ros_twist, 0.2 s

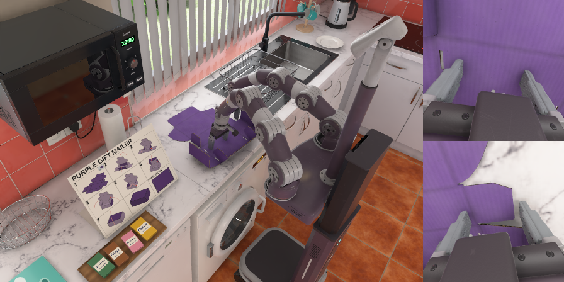R 592 -133 933, -1 7 -100, -2 -100 -7, 80. L 524 47 926, 10 0 -99, -4 -100 0, 94. Base. Camera -305 1007 2137, 49 -54 -69, -72 -69 2

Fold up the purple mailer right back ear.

right_twist: {linear: {x: -0.002, y: 0.001, z: -0.041}, angular: {x: 0.00, y: 0.00, z: 0.00}}
right_gripper: {position: 0.080}
left_twist: {linear: {x: 0.000, y: 0.000, z: 0.000}, angular: {x: 0.00, y: 0.00, z: 0.00}}
left_gripper: {position: 0.094}
cmd_vel: {linear: {x: 0.000, y: 0.000}, angular: {z: 0.00}}
